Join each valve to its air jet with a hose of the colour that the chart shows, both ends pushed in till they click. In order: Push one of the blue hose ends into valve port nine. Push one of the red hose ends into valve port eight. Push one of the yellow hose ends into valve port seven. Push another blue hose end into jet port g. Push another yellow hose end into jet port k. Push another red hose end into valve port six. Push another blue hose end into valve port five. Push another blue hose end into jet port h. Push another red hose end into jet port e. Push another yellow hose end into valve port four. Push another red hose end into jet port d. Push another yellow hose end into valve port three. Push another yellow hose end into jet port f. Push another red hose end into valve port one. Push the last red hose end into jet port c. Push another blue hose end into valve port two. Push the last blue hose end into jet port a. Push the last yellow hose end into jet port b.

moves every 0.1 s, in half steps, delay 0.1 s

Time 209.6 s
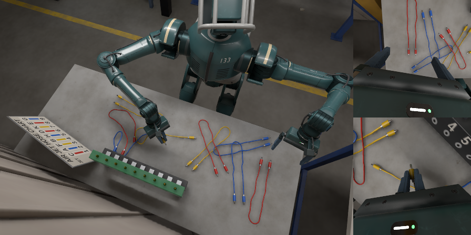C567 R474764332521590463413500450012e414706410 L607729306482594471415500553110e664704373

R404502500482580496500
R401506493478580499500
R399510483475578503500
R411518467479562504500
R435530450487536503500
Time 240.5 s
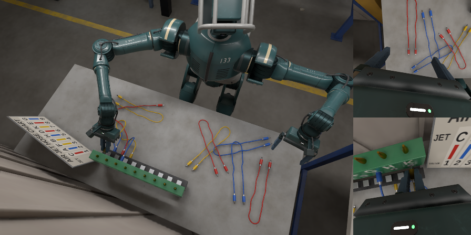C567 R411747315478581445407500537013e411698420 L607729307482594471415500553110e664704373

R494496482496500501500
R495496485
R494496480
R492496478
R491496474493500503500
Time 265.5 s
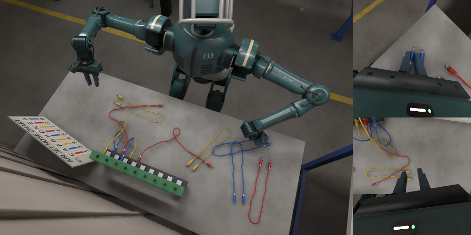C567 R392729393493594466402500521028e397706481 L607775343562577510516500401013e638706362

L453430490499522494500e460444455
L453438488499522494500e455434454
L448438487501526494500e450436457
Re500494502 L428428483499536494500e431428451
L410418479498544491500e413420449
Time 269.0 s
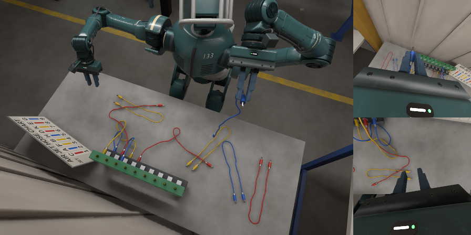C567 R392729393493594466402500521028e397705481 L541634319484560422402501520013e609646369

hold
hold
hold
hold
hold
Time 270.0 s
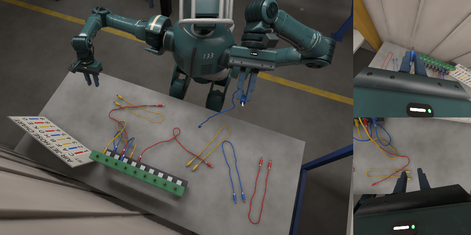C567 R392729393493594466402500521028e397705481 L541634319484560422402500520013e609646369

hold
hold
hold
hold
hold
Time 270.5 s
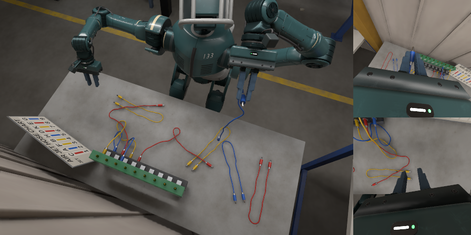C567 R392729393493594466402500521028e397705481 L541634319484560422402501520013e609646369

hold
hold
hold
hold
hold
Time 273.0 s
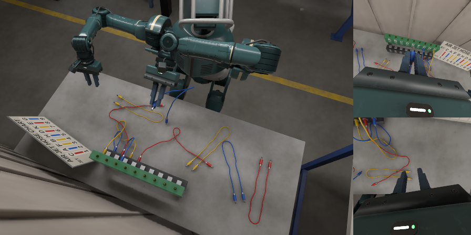C567 R392729393493594466402500521028e397705481 L474680339472565430407500537013e562642360

L451608490507502497500
L462612488507502497500
L470616486507500497500
L481618484509500498500e462544478
L492618482509500498500
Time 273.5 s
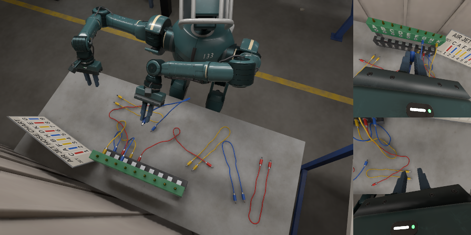C567 R392729393493594466402500521028e397705481 L462710336473570434407500537013e547653354

L502618482509502496500
L506618481509502496500
L506618479509500496500
L505618475509500498500e481558475
L502616470507500497500
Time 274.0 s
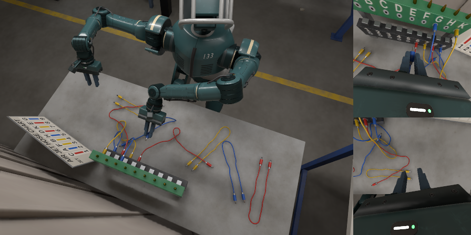C567 R392729393493594466402500521028e397706481 L462742331476576440407500537013e540668346

L500608463507502497500
L491592455
L484568448
L484542458500500500500
L490524471
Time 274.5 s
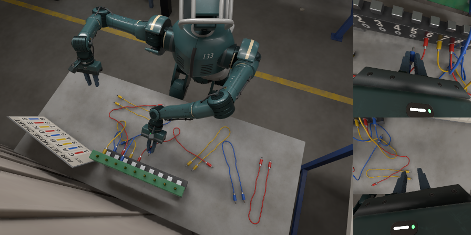C567 R392729393493594466402500521028e397705481 L460768320477579444407500537013e535685341

L495508487
hold
hold
hold
hold
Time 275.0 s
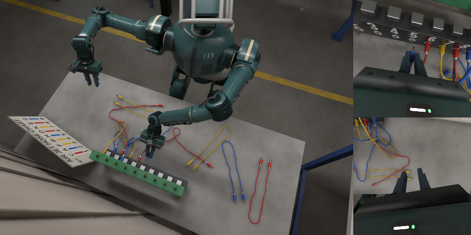C567 R392729393493594466402500521028e397705481 L459772316477579444407500537013e535688341

hold
L501502496
L500504492
L501506488
L501504488
L500504490
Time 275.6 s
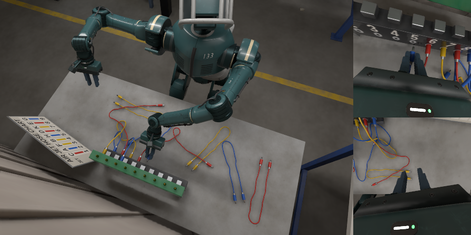C567 R392729393493594466402500521028e397705481 L459772314477579443407500537013e535689341

L500504490
L500506490
L498504489
L496502489
L496500491
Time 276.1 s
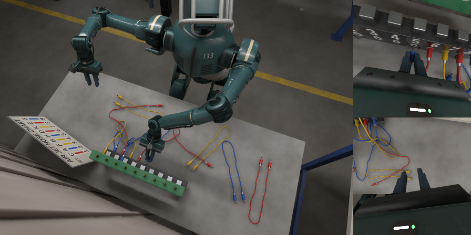C567 R392729393493594466402500521028e397705481 L458774312477579444407500537013e535690340

L496500491e503512496
L496500489e508516493
L497498487498500502500e501512496
L495498485e498506500
L494496482496500501500e498508500
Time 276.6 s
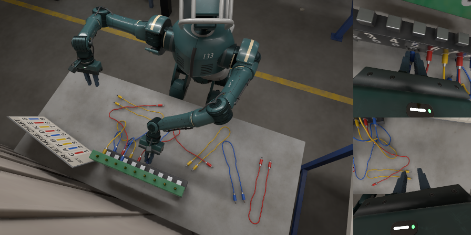C567 R392728393493594466402500521028e397705481 L458774310477579444407499537013e535693339

L494496482e496504501
L494496480
L492496478
L491496474493500503500
L490496471
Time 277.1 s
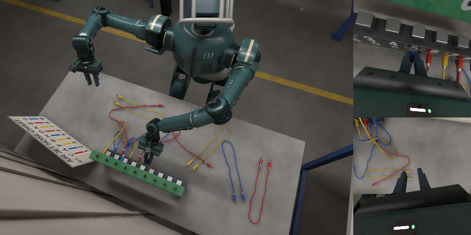C567 R392728393493594466402500521028e397705481 L457774308477580444407500537013e535694340

L489494473
L488494469
L487494465
L498504498500500500500
hold
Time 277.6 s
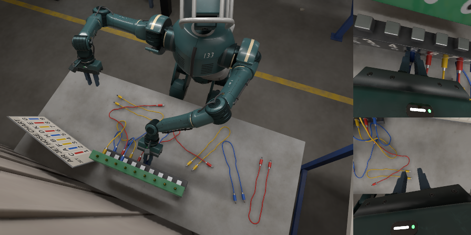C567 R392728393493594466402500521028e397705481 L457774307478580445407500537013e534695340

hold
hold
hold
hold
L500504502
L501504504
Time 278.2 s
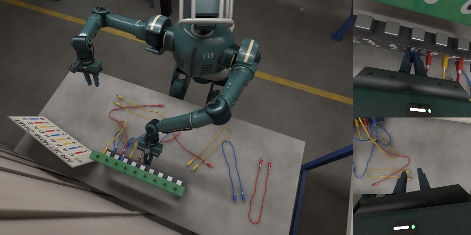C567 R392729393493594466402500521028e397705481 L457774307478580444407500537013e535695340

hold
hold
L500500500500500500500
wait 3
L500500500500500500515
hold
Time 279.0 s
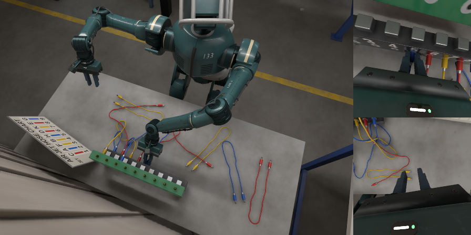C567 R392729393493594466402500521028e397705481 L457774307478580444407500537013e535694340

hold
hold
hold
R509506494500504500500 L504492511502500498500
R524512485502508500500 L511482527
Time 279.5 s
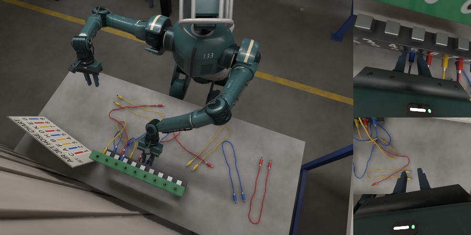C567 R392729393493594466402500521028e397705481 L457774308478580444407500537028e535694340

R550526468502516500500 L534464540
R574538450504524499500 L560448545502502498500
R586544442504528499500 L585446534506502499500
R588546441504530499500 L605454518509502498500e596440481
R588546441502530498500 L615462508507504495500
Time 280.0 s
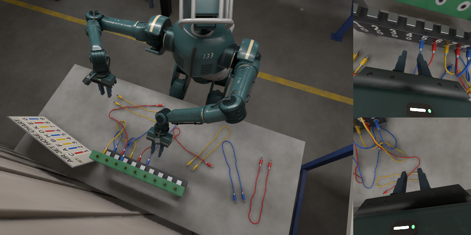C567 R409738381487595471408500539028e393701469 L471762317478581447408500538028e546683337

R588546441502530498500 L616464502507504495500
R588548441502530498500e498480373 L616466500509504496500
R588548441503530496500e512482368 L617466498509504496500
R586548442503530496500 L619468498509504496500
R586554442503530496500 L619468497507502495500e629484529
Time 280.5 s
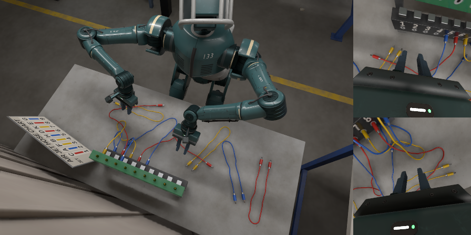C567 R432751365483596479422500563028e391696437 L502752317478585453410500543028e577672335

R584560442501528496500 L620470495507502495500e636506535
R579564447501526496500 L618470494509504496500e638530541
R554572458500520498500 L618470494509504496500e636548551
R527576471500512500500 L618470494507504495500e628558562
R505564485500506500500 L618470494507504495500
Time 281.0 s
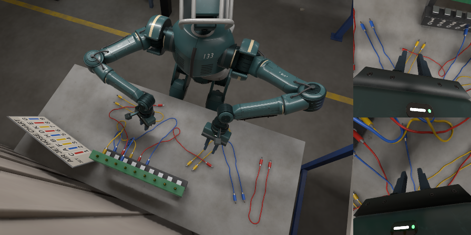C567 R451768352480597485438500579028e402701406 L533744316479589459411500546028e614676345

R499542494 L620470495508504493500
R498520500 L620470495508504493500
R498506500 L620470493507504495500
L620470493509504496500
L618470494509504494500
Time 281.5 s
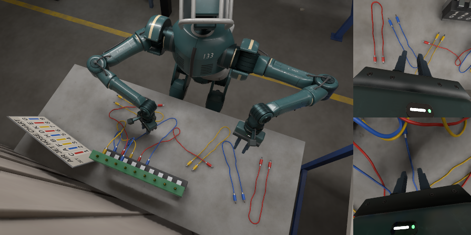C567 R451776351480597485440500580028e404706404 L564735315480592466413500550028e639694365

L609472494507504495500
L597476496505502495500
L572482497505502497500
L546488497
L523496497502500498500
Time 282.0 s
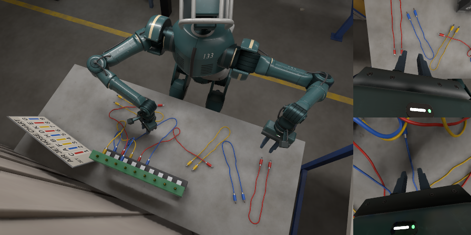C567 R451776351480597485440500580028e404706404 L588729314481594471415499553028e646707378

hold
L502500498500500498500
hold
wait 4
R500500498
hold
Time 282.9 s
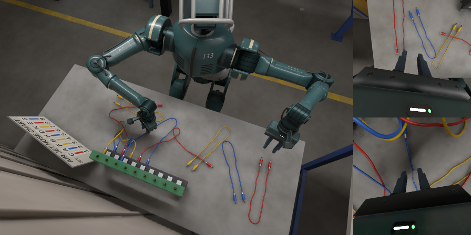C567 R451776351480597485440500580028e404706404 L590728313482594472415500553028e646707378

hold
R495506497500500498488
R487514493
R482526488
R482532486
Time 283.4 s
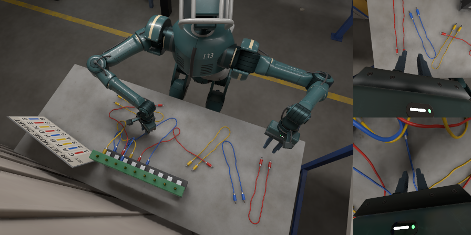C567 R450777350481597486440500580017e403707404 L590728313482594472415500553028e646707378

R488530491
R493522496
hold
hold
hold
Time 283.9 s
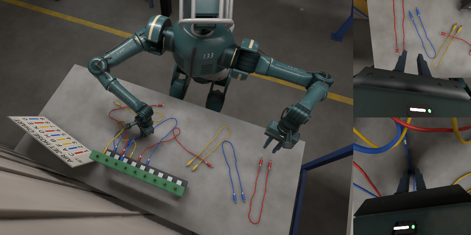C567 R447784348481597486440500580016e404710404 L590728313482594472415500553028e646707378

R498500498500500500484
hold
hold
hold
hold
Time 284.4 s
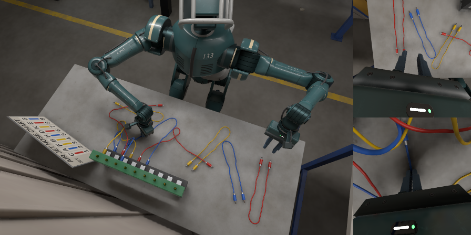C567 R447784347481597486440500580004e404710404 L590728313482594472415500553028e646707378

hold
hold
R507496506498502502500
R518492512498504502500
R534488522500510500500
R549486529502518500500
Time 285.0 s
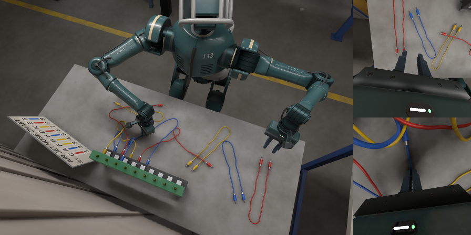C567 R448783349480597485441501581004e404710404 L590728313482594472415500553028e646707378

R559488529502528502500
R563492523500534500500
R559502512500538500500
R551510502500538500500e542510458
R536510495500530500500e531506470
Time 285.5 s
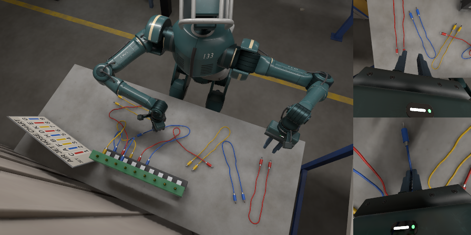C567 R463781355477597491464500593004e411712395 L590728313482594472415500553028e646707378

R520506494500520500500e520510484
R509502496e509510494
Re502502498
hold
hold
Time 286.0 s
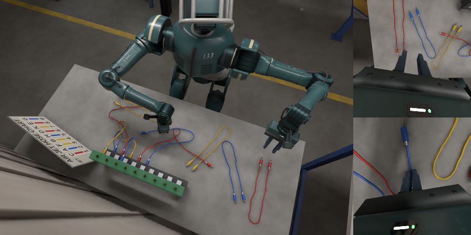C567 R468782354476597495479500598004e416714391 L590728313482594472415500553028e646707378

R500502500500500500524
hold
R500500500
hold
hold
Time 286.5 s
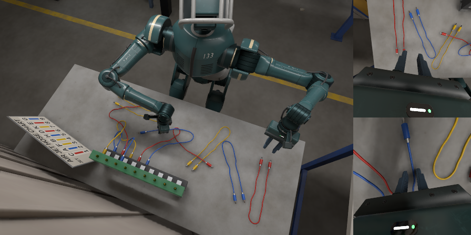C567 R468782354476597495479500598026e416714390 L590728313482594472415500553028e646707378

hold
R498496500500500502500
R494486499499500506500
R480474496497500516500
R457466493492500529500
R439468489490498537500
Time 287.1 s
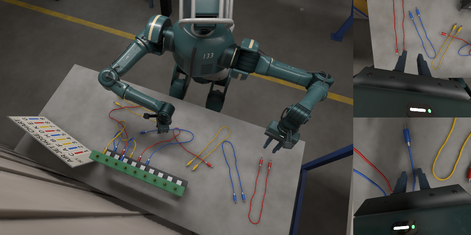C567 R467779353471595494479500598028e417712390 L590728313482594472415500553028e646707378

R435482488492498537500
R443494490493498531500
R460500494495498522500
R478500497497498514500
R492500498499500506500
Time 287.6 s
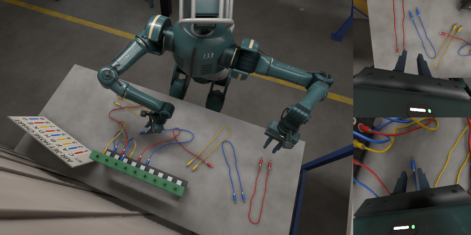C567 R452775351445583487477501597028e417707389 L590728313482594472415500553028e646707378

hold
R500500500
hold
hold
R494506501500502500500
R484516501500504500500
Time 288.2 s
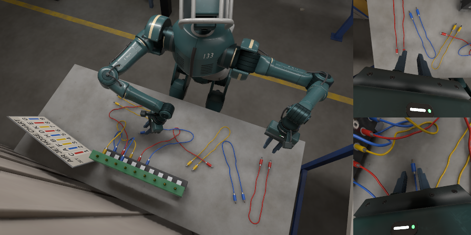C567 R451775351443581486477500597028e418707389 L590728313482594472415500553028e646707378

R478526499500506500500
R476532499502506500500
R480530498
R488522499500500500500
hold
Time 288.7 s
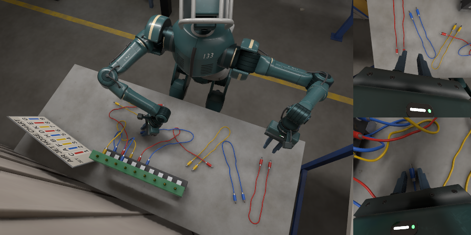C567 R445782350442581489481500598028e416710390 L590728313482594472415500553028e646707378

R500502500
hold
hold
R500500500500500500472
hold
hold
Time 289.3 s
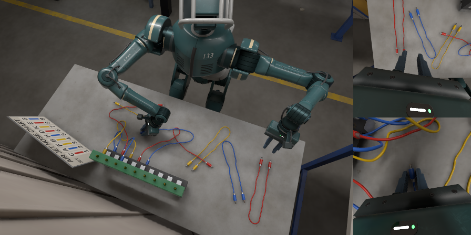C567 R445783351442581489481500598017e416711391 L590728313482594472415500553028e646707378

hold
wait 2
R498492498
R496478497e496480501
R493448496e491466506
R489416494e485450513 Le498506500
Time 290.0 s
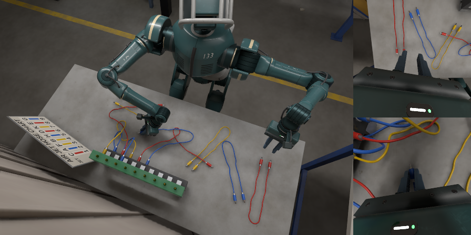C567 R445781350442581489481500598013e415709391 L590729313482594472415500553028e646707378

R482394486500496500500e482438519
R479390481500486500500e478434526
R473396472500468500500e478416536
R466414460500446500500e471424551
R464438449500432500500e458464565
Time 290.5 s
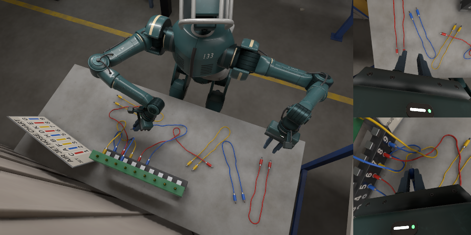C567 R440755346444581482469500595013e410692397 L590728313482594472415500553028e646707378

R463456441500424500500e450496571
R460476436500422500500e455510568
R460492428500420500500e463514560
R461506424500436500500 L500500500
R463514423498460500500
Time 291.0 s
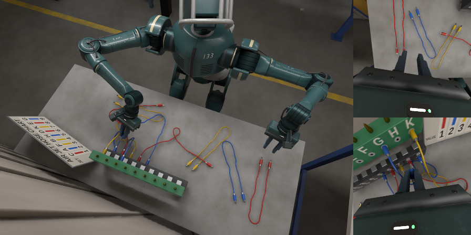C567 R430744330468581451416500554013e399689414 L590728313482594472415500553028e646708378

R471516433498482500500
R483514455500494500500
R493508476
R498504489
hold
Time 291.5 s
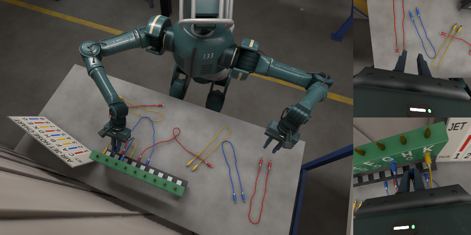C567 R423747315478581445407500537013e400692411 L590729313482594472415500553028e646708378

hold
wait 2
R498500498
R497500495
R496498491
R494498489
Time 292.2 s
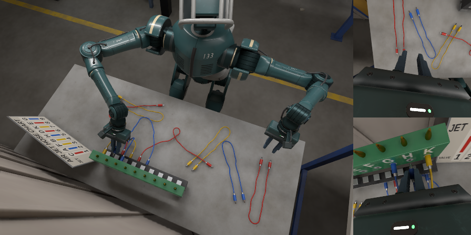C567 R423747314478581445407500537013e400692411 L590729313482594472415500553028e646708378

R494498489
R496500491
R496500489
R496500489
R494500489498500500500
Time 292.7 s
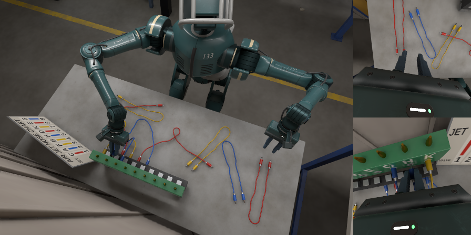C567 R422747312478581445407500537013e401693409 L590728313482594472415500553028e646708378

R493500486
R493500484498500502500
R493498484
R492498482496500501500
R490498478
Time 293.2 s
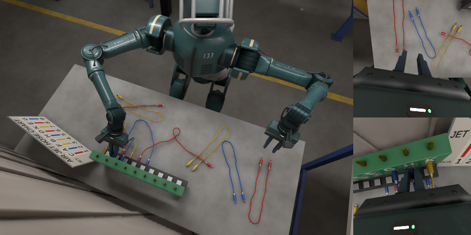C567 R421747310478581446407500537013e402693408 L590728314482594472415500553028e646708378

R489498475493500503500
R490498478e506498491
R487498473e506496493
R486498468
R499504496500500500500
